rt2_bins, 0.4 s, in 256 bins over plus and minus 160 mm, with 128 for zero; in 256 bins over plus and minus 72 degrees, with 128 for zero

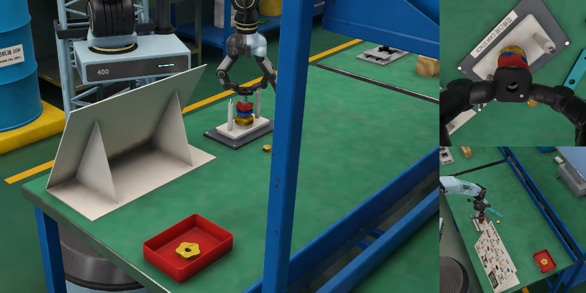R 458 309 988, -1 2 -100, 31 95 2, 36, tips 0 -31 159, 30 96 176, 0 28 160, -30 98 176. Base. Camera 1905 -309 1640, -83 31 -47, 34 94 2

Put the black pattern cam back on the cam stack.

0 128 129 125 128 129 128 219 128 128 128 128 128 128 128 128 128 128 128 128 128 128 128
